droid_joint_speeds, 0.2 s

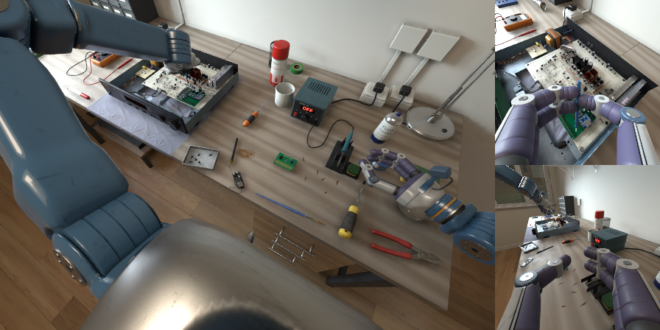R joints 137 23 124 -86 63 99, 518 -82 179, 41 90 -17, 91 -42 0, 19, tips 0 -18 145, 12 17 147, -12 18 147. L joints 155 52 103 60 48 12, 591 582 167, 49 57 -66, 76 -65 0, 0, tips 0 9 130, 12 -7 131, -12 -7 131. Torso joints 620. Camera 135 35 607, 44 27 -86, 52 -86 -1

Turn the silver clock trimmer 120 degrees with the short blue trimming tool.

[0.01, 0.01, 0.01, 0.00, -0.01, -0.01, 0.85, 0.000, 0.000, 0.000, 0.000, 0.000, 0.000, 0.000, 0.000, 0.000, -0.31, 0.76, -0.14, -2.31, 0.04, 0.92, 1.00, 0.000, 0.000, 0.000, 0.000, 0.000, 0.000, 0.000, 0.000, 0.000, 0.000]
